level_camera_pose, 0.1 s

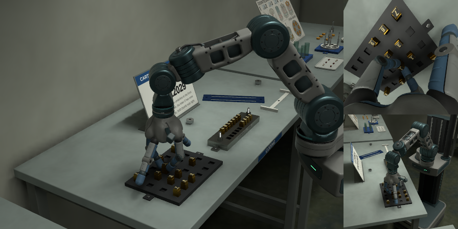R -36 666 1098, 0 100 0, -84 0 55, 9, tips 0 -14 156, 120 0 141, 0 15 157, -122 0 140. Base. Camera 1604, -1 42 91, 100 3 0
R491666524500600500416500555009t500500500i500500500m500500500r500500500 B500500500

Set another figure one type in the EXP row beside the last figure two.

R491660525500600500416500555000t500526482i493500505m500459466r507500506
